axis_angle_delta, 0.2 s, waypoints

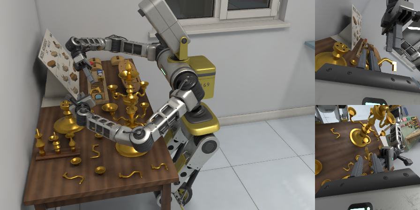R 447 -98 1067, -32 67 -67, 29 74 61, 28. L 506 -60 1010, 0 -100 0, -90 0 43, 9. Base. Camera 484 1371 1743, -21 -84 -50, -97 25 -1

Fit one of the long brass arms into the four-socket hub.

right position: -0.9 1.0 -0.8; rotation: -0.93 -0.38 0.04 0.7
left position: 0.0 0.0 0.0; rotation: -0.26 0.92 0.29 0.1; gripper: 0.0
